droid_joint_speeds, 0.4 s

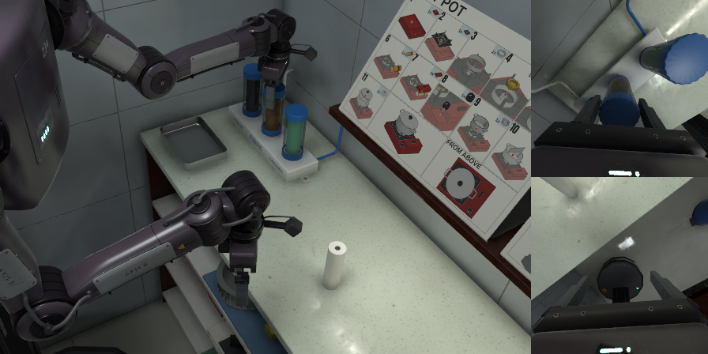R joints 8 -4 -27 98 -1 -107 28, 443 -30 175, 0 0 -100, 0 -100 0, 110. L joints 32 23 31 55 4 -93 -58, 515 581 161, 0 0 -100, -28 -96 0, 68. Torso joints 891. Base. Camera 437 -746 1082, 4 74 -67, 100 -1 5

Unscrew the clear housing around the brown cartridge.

[0.00, 0.00, 0.00, 0.00, 0.00, 0.00, 0.00, 0.00, 0.02, 0.09, 0.14, -0.09, -1.07, 0.02, -1.19, 0.38, 0.000, 0.000, 0.000, 0.000]
